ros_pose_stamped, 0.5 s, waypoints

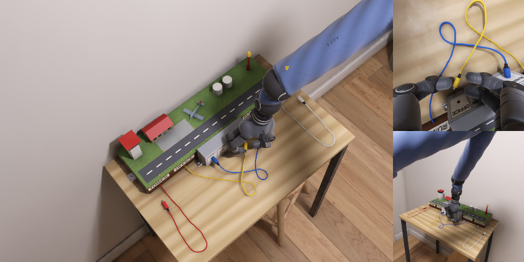R 408 -716 29, 22 4 -97, 95 21 22, 25, tips 0 -25 159, 15 23 160, -15 23 160. Base. Camera 482 -32 1384, 6 -49 -87, -100 3 -8
pose: {position: {x: 0.4075, y: -0.7160, z: 0.0292}, orientation: {x: 0.625, y: 0.773, z: 0.085, w: 0.074}}
gripper: {position: 0.0252}
thumb: {thumb_x: 0.0000, thumb_y: -0.0247, thumb_z: 0.1586}
index: {index_x: 0.0152, index_y: 0.0229, index_z: 0.1599}
middle: {middle_x: -0.0152, middle_y: 0.0230, middle_z: 0.1597}
base: {forward: 0.0000, left: 0.0000, turn_left: 0.000}

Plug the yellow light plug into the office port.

pose: {position: {x: 0.4152, y: -0.7129, z: 0.0195}, orientation: {x: 0.478, y: 0.878, z: -0.002, w: 0.002}}
gripper: {position: 0.0339}
thumb: {thumb_x: 0.0000, thumb_y: -0.0281, thumb_z: 0.1586}
index: {index_x: 0.0152, index_y: 0.0272, index_z: 0.1599}
middle: {middle_x: -0.0152, middle_y: 0.0275, middle_z: 0.1597}
